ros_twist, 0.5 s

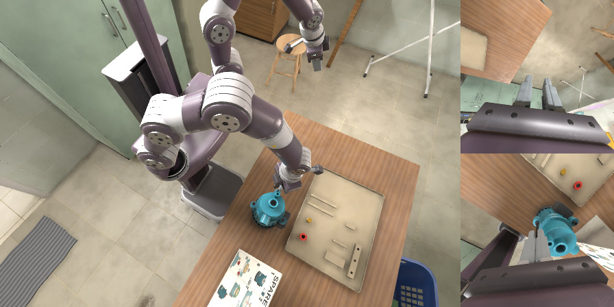R 418 -33 270, 0 1 -100, 73 -68 0, 5. L 328 430 420, 32 30 -90, -38 91 16, 24. Base. Camera 395 -318 1004, -25 37 -89, 86 51 -3

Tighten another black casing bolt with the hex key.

right_twist: {linear: {x: -0.001, y: 0.000, z: 0.000}, angular: {x: 0.01, y: 0.00, z: -0.28}}
right_gripper: {position: 0.000}
left_twist: {linear: {x: 0.000, y: 0.000, z: 0.000}, angular: {x: 0.00, y: 0.00, z: 0.00}}
left_gripper: {position: 0.024}
cmd_vel: {linear: {x: 0.000, y: 0.000}, angular: {z: 0.000}}
